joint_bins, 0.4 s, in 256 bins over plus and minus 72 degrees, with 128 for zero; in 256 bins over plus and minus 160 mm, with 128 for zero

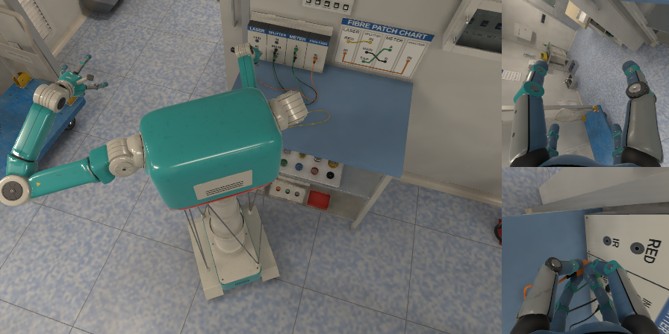R joints 38 -7 21 76 -36 -72 77, 625 -354 85, 52 -42 -75, -6 -89 46, 5, tips 0 -14 121, 6 0 118, 0 5 117, -14 0 122. L joints -13 83 45 137 89 -58 92, 384 357 428, 80 -37 -47, -54 -79 -30, 126, tips 0 73 123, 73 0 123, 0 -73 123, -73 0 123. Torso joints 544. Base. Camera -652 70 1364, 47 -14 -87, -30 -95 -1

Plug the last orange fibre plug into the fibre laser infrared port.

135 133 130 111 128 136 133 0 128 129 127 127 128 127 128 127 127 129 128 126 128 128 128 128 128 128 128 255 128 128 128 128 128 128 128 128 128 128 128 128 128 128 128 128
